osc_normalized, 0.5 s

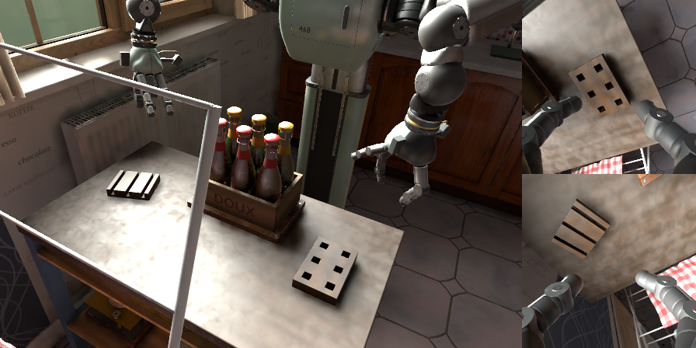R 564 -300 276, 20 3 -98, 42 90 11, 50, tips 0 -35 145, 23 103 129, 0 33 146, -23 103 129. L 537 335 253, -6 -9 -99, 55 83 -11, 51, tips 0 35 145, 23 -101 131, 0 -33 147, -23 -103 129. Base. Camera 1217 378 702, -73 -37 -57, -48 87 5

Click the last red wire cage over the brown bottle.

[0.093, -0.578, -0.101, 0.072, 0.201, 0.345, 0.20, 0.000, 0.000, 0.000, 0.000, 0.000, 0.000, 0.000, 0.000, 0.000, 0.000, 0.000, 0.000, 0.000, 0.000, 0.000, 0.000, 0.000, 0.000, 0.19, 0.000, 0.000, 0.000, 0.000, 0.000, 0.000, 0.000, 0.000, 0.000, 0.000, 0.000, 0.000, 0.000, 0.000, 0.000]
